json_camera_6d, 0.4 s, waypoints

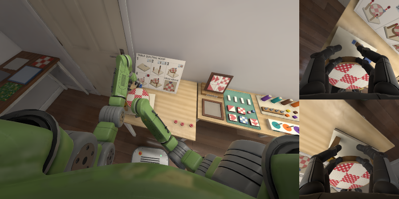R -49 90 725, -3 23 97, -93 34 -10, 36, tips 19 -26 147, 18 26 147, -18 26 146, -18 -26 147. L -132 -103 794, 6 43 90, 93 -35 10, 37, tips 18 26 146, 18 -26 147, -18 -26 147, -18 26 146. Base. Camera 1649, 0 -51 -86
{"right": {"position": [-0.049, 0.090, 0.725], "rotation": [0.356, 0.912, -0.202, -0.934, 0.341, -0.104], "gripper": 0.036, "thumb": [0.019, -0.026, 0.147], "index": [0.018, 0.026, 0.147], "middle": [-0.018, 0.026, 0.146], "ring": [-0.018, -0.026, 0.147]}, "left": {"position": [-0.132, -0.103, 0.794], "rotation": [-0.355, -0.834, 0.422, 0.933, -0.345, 0.104], "gripper": 0.037, "thumb": [0.018, 0.026, 0.146], "index": [0.018, -0.026, 0.147], "middle": [-0.018, -0.026, 0.147], "ring": [-0.018, 0.026, 0.146]}, "base": [0.000, 0.000, 0.000]}

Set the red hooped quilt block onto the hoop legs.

{"right": {"position": [-0.050, 0.093, 0.736], "rotation": [0.360, 0.912, -0.195, -0.932, 0.345, -0.106], "gripper": 0.036, "thumb": [0.019, -0.026, 0.147], "index": [0.018, 0.026, 0.147], "middle": [-0.018, 0.026, 0.146], "ring": [-0.018, -0.025, 0.146]}, "left": {"position": [-0.130, -0.094, 0.806], "rotation": [-0.352, -0.832, 0.428, 0.934, -0.343, 0.102], "gripper": 0.036, "thumb": [0.018, 0.027, 0.146], "index": [0.018, -0.026, 0.147], "middle": [-0.018, -0.023, 0.146], "ring": [-0.018, 0.023, 0.146]}, "base": [0.000, 0.000, 0.000]}
